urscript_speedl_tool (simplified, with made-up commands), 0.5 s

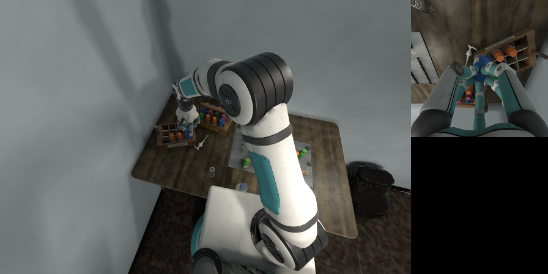R -83 705 490, 0 100 0, -34 0 94, 18, tips 0 -17 146, 17 -5 146, 11 14 146, -10 13 146, -15 -5 146. Base. Camera 923, 0 86 52, 100 0 0

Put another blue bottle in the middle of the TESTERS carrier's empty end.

speedl(in_tool([0.078, 0.058, -0.022, 0.00, 0.00, 0.72]), a=5)
rq_move(250)
set_thumb([0.000, 0.000, 0.000])
set_index([0.000, 0.000, 0.000])
set_middle([0.000, 0.000, 0.000])
set_ring([0.000, 0.000, 0.000])
set_little([0.000, 0.000, 0.000])
set_base([0.000, 0.000, 0.000])
